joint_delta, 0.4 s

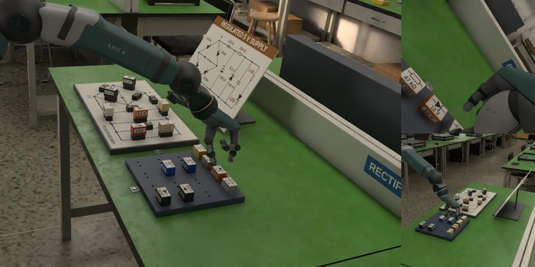R joints 101 42 74 27 -18, -65 -693 76, -18 0 -98, 6 -100 -1, 19, tips 15 23 125, 15 71 126, 7 43 74. Torso joints 529. Base. Camera -1016 -170 664, 81 -39 -44, -39 -92 10

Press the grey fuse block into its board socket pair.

R525524460514493499t500500500i500500500m500500500 B500500500
